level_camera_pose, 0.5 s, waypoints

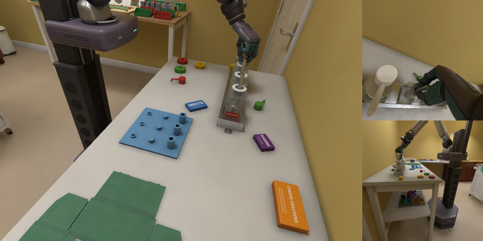R 261 275 733, 0 100 -1, 80 -1 -59, 5, tips 15 34 125, 24 54 126, 7 54 126, -10 41 61, -21 40 55. Base. Camera 1289, 4 63 78, 100 -7 0
R565569433500600499580499441005t500500500i500500500m500500500r500500500l500500500 B500500500

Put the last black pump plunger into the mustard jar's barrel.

R565558434500600499581499442021t500489500i500513500m500513500l500500501
